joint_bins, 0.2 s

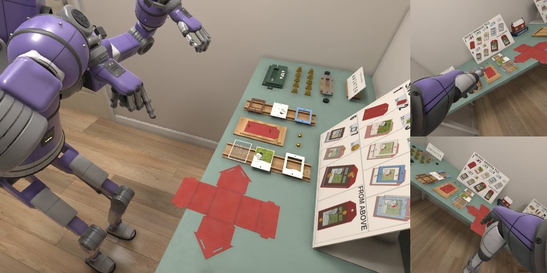R joints 150 10 -73 122 -90 108 -69, 354 63 201, -3 0 -100, 100 0 -3, 72, tips 15 -12 123, 15 105 124, 6 43 75, -10 40 66. L joints 23 78 63 121 92 -105 26, 365 403 219, 2 -7 -100, -100 -3 -1, 0, tips 64 -95 80, 23 -80 105, 4 -84 111, -13 -79 106. Torso joints 310. Base. Camera 713 -340 581, -26 68 -69, 93 36 0

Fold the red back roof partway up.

129 128 129 127 129 129 127 190 128 128 128 128 128 128 128 128 128 128 128 128 146 126 104 127 124 137 136 0 128 128 128 128 128 128 128 128 128 128 128 128 126 128 128 128
